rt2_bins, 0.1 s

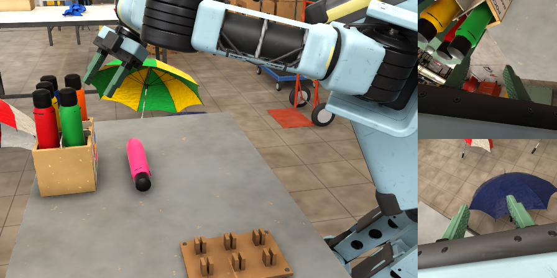R 665 -395 322, 73 -23 -64, -29 -96 2, 65. L 623 235 269, 33 53 -78, -94 22 -26, 58. Base. Camera 81 968 548, 33 -85 -42, -93 -36 1

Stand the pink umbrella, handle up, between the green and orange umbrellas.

0 128 128 128 128 128 128 105 123 127 119 118 131 137 121 128 128 128
